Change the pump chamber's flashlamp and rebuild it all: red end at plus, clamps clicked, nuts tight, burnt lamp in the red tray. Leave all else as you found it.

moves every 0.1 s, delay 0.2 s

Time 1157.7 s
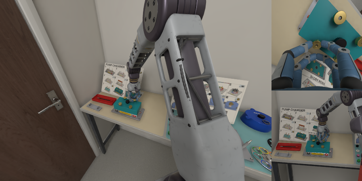C533 R498611393500600500404500472017t519484645i518517646m482503641r482494641e521492320 E482533

R501499501501509500500
R502499501501516500500
R502499501500519500500
R502499501500519500500
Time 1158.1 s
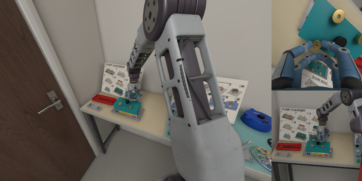C533 R498611393500600500403500475017t519484645i518517646m482503641r482494641e521492320 E482533

R502499501500512500500
hold
hold
R501499501500509500500
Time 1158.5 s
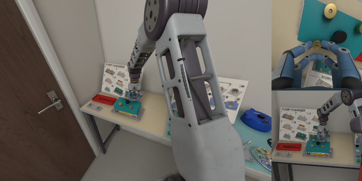C533 R499611393500600500400500502017t518484645i518517646m482503641r482494641e522492320 E482533

R502499501500517500500
R503499501500520500500
R503499500500519500500
R502499501500513500500
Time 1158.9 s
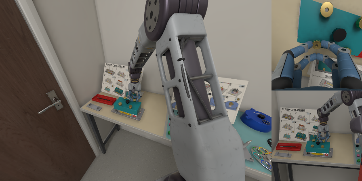C533 R500611393500600500401500514017t518484645i518517646m482503641r482494641e522492320 E482533

hold
hold
R500499501
R500499501501502500500
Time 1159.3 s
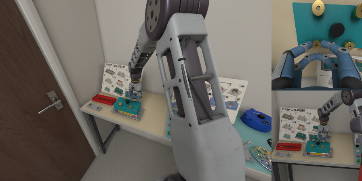C533 R500611393500600499405500531018t518484645i518517646m482503641r482494641e522492320 E482533

R501499500501507500500
R502499500500512500500
R501499500500510500500
R501499501500504500500
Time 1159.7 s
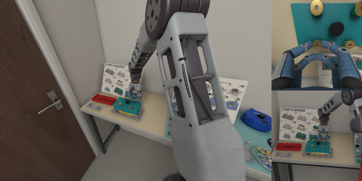C533 R500611393500600500406500535018t518484645i518517646m482503641r482494641e522491320 E482533

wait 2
Rt501530484i500457472m500471479r500531479
Rt500511496i500483494m500489495r500512495
Rt500499500i500500501m500499500r500501500
Rm500500499r500500499
R500500500t500500499i500500499m500500499r500500499
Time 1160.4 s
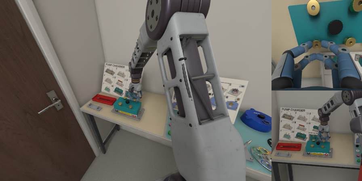C533 R501611393500600500409500543018t518483646i518517646m482504641r482494642e523491320 E482533

Rt500500499i500500499m500500499r500500499
Rt500498500i500502499m500502500r500498500
Rt501494500i500505499m500509502r500492501
Rt501494501m500513504r500489503
Rt501496501i500503500m500513504r500489503
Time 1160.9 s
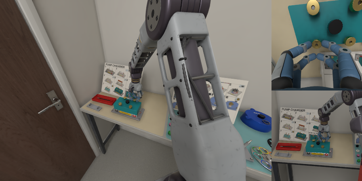C533 R501611393500600500410500543024t517481645i518520647m482506642r482492642e523491320 E482533

R500498500t500500501m500510503r500492503
R500491500r500495501
R500483500m500504501r500497501
R499481496500503500500
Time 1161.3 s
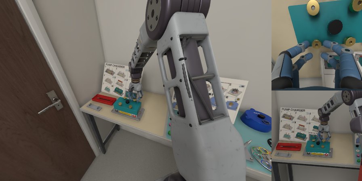C533 R501610393500600500410500543034t518475647i518524646m482520646r482480646e523491320 E482533

R497484491500506500500
R495491482500512500500r500499500
R493497475500518500500
R491499469500521500500
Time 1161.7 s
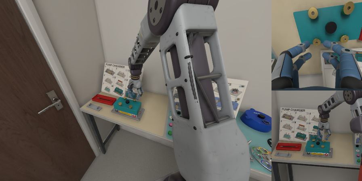C533 R500603391500600500412500547033t518476647i518524646m482523647r482477646e524488315 E482533

R491501468500521500500
R493504474499518500500
R495508483499512501500
R498514492500506501500
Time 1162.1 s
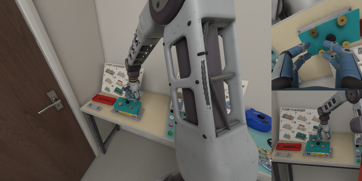C533 R497602379500600501429500570033t518476647i518524646m482524647r482476646e523483307 E482533

R499517497500502500500t500502500i500499500m500498500r500501500
R499516499t500505500i500495500m500495500r500505500
R500511500t500505500i500492500m500495500
R500505500t500505500i500495500m500495500r500505500
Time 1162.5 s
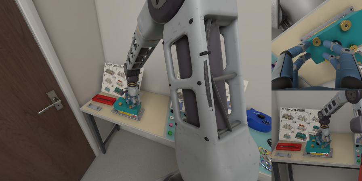C533 R496607374500600500438500578033t518476647i518524646m482524647r482476646e522484307 E482533

Rt500505500i500495500m500495500r500505500
Rt500501500i500501500m500496500r500504500
Rt500504498i500494498m500495498r500504498
Rt500511495i500484494m500487494r500512495
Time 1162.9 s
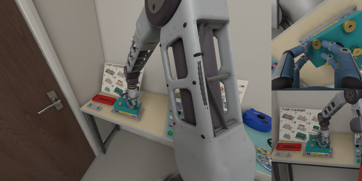C533 R495611374500600500438500578022t518481647i518520647m482517647r482482646e521485308 E482533

Rt500517493i500476490m500480490r500520491
Rt500522490i500469485m500476487r500524488
Rt500533481i500455471m500469478r500531478
R500500500500502500500t500538475i500449461m500463470r500537470
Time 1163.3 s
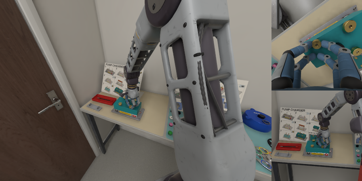C533 R495611374500600500438500578020t518483646i518518646m482506642r482493642e521485308 E482533

R501500499500509500500t500539474i500448460m500462469r500538469
R501500499500515500500
R501499499500519500500
R501499498500519500500
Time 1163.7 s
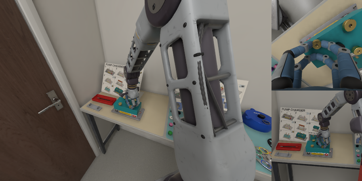C533 R495611374500600500440500580018t518484646i518517646m482503641r482494642e521485308 E482533

R501499499500512500500
hold
hold
R500499500500508500500
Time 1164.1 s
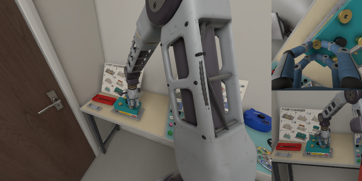C533 R496611373500600500463500593018t518484646i518517646m482503641r482494642e522484308 E482533

R501499499500516501500
R501499498501520501500
R501499498500519500500
R500499499500512500500
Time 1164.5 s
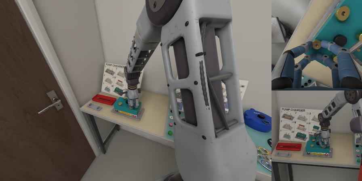C533 R496611372500600500471501596018t518484646i518517646m482503641r482494642e522484307 E482533

hold
hold
R500499500500509500500
R500499498500517500500
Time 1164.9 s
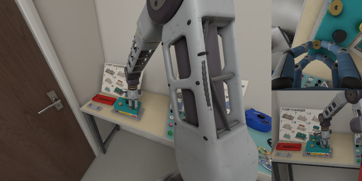C533 R496611372500600500492500600018t518484646i518517646m482503641r482494642e522484307 E482533

R500499498500520500500
R500499498500519500500
R500499499500512500500
hold
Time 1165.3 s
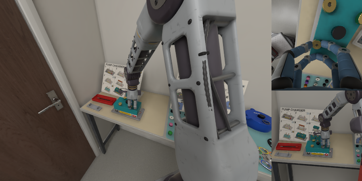C533 R496611371500600500512500599018t517484646i518517646m482503641r482494642e522483306 E482533

hold
R501499500500506500500
R500499499500512501500
R500499498500515501500
